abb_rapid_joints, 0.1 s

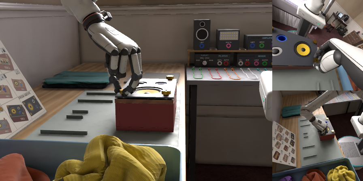R joints -8 45 74 -25 116 163, 575 107 136, -1 -1 -100, -96 29 0, 16, tips 20 48 176, 34 86 178, 8 85 178, -14 61 79, -31 59 72. Torso joints 515. Base. Camera 257 999 347, 29 -93 -23, -96 -29 -2
MoveAbsJ [-8.0,45.3,74.3,-24.8,116.5,162.9], vmax, fine, tool0;
g_MoveTo 15.6;
Set_thumb [20.4,48.2,175.9];
Set_index [33.5,85.7,178.1];
Set_middle [8.2,84.7,177.9];
Set_ring [-14.2,60.7,79.3];
Set_little [-31.2,59.2,71.8];
Set_torso [515.0];
Set_base [0.0,0.0,0.0];

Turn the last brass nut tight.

MoveAbsJ [-7.3,44.8,75.1,-22.8,115.2,163.9], vmax, fine, tool0;
g_MoveTo 0.6;
Set_thumb [22.8,60.0,173.0];
Set_index [32.5,78.7,176.1];
Set_middle [8.2,79.7,175.9];
Set_ring [-14.8,60.5,79.5];
Set_little [-30.5,59.2,71.8];
Set_base [0.0,0.1,0.0];
